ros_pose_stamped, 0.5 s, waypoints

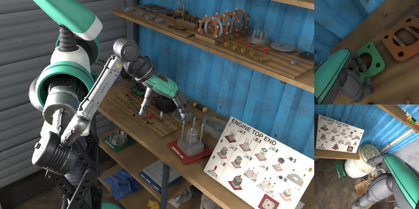R 316 -423 567, 0 0 -100, 100 1 0, 96, tips 15 -12 123, 21 106 124, 4 106 125, -13 107 122, -28 104 102. L 307 663 22, -1 1 -100, -82 -58 0, 6, tips 18 -31 106, 18 -61 108, 6 -44 66, -10 -41 59, -21 -40 54. Base. Camera 194 -1149 1038, 12 84 -52, 99 -12 5
right_pose: {position: {x: 0.3158, y: -0.4234, z: 0.5666}, orientation: {x: -0.704, y: -0.710, z: -0.001, w: 0.002}}
right_gripper: {position: 0.0960}
right_thumb: {thumb_x: 0.0150, thumb_y: -0.0120, thumb_z: 0.1231}
right_index: {index_x: 0.0211, index_y: 0.1056, index_z: 0.1242}
right_middle: {middle_x: 0.0040, middle_y: 0.1063, middle_z: 0.1253}
right_ring: {ring_x: -0.0125, ring_y: 0.1067, ring_z: 0.1216}
right_little: {little_x: -0.0281, little_y: 0.1044, little_z: 0.1022}
left_pose: {position: {x: 0.3072, y: 0.6625, z: 0.0216}, orientation: {x: -0.888, y: 0.461, z: 0.005, w: 0.001}}
left_gripper: {position: 0.0061}
left_thumb: {thumb_x: 0.0176, thumb_y: -0.0313, thumb_z: 0.1065}
left_index: {index_x: 0.0179, index_y: -0.0612, index_z: 0.1080}
left_middle: {middle_x: 0.0062, middle_y: -0.0436, middle_z: 0.0655}
left_ring: {ring_x: -0.0097, ring_y: -0.0409, ring_z: 0.0590}
left_little: {little_x: -0.0215, little_y: -0.0404, little_z: 0.0538}
base: {forward: 0.0000, left: 0.0000, turn_left: 0.000}

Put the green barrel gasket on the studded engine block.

right_pose: {position: {x: 0.3158, y: -0.4237, z: 0.5665}, orientation: {x: -0.704, y: -0.710, z: -0.001, w: 0.002}}
left_pose: {position: {x: 0.3528, y: 0.5308, z: 0.1332}, orientation: {x: -0.879, y: 0.476, z: 0.006, w: 0.002}}
left_gripper: {position: 0.0000}
left_thumb: {thumb_x: 0.0176, thumb_y: -0.0334, thumb_z: 0.1049}
left_index: {index_x: 0.0183, index_y: -0.0563, index_z: 0.1058}
left_middle: {middle_x: 0.0061, middle_y: -0.0435, middle_z: 0.0654}
left_ring: {ring_x: -0.0098, ring_y: -0.0411, ring_z: 0.0587}
left_little: {little_x: -0.0208, little_y: -0.0401, little_z: 0.0541}
